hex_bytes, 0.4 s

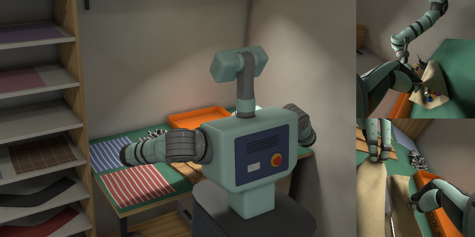R 244 956 1739, -4 100 1, -93 -4 38, 0, tips 13 33 105, 19 41 105, 4 37 105. L 192 944 1624, 31 81 50, -63 57 -53, 0, tips 12 -34 105, 18 -41 105, 4 -39 106. Base. Camera 1013, 1 44 90, 100 -2 0

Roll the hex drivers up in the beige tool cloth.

800800800800800800FFF80080080080080080080080080081B7E57CC87B59F96BFFF800800800800800800800800800800800800
